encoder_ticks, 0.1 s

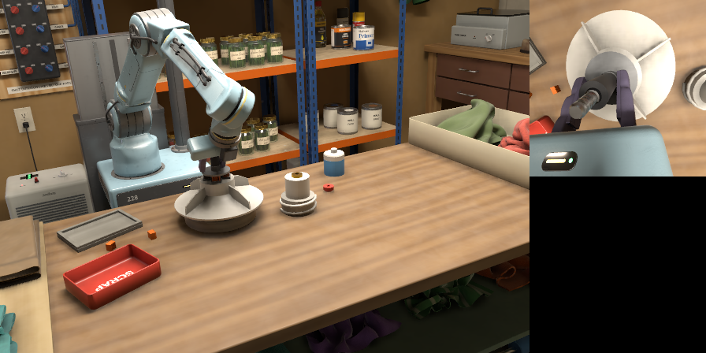R joints -7 45 5 75 -35 116 -27, 554 112 138, -57 1 -82, 0 100 1, 37. Torso joints 449. Base. Camera 1591 -224 521, -86 37 -37, 42 91 -6
1964,2557,2109,2901,1651,3364,1737,37,449,0,0,2048

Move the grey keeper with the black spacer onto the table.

1964,2557,2109,2900,1650,3365,1737,10,449,0,0,2048
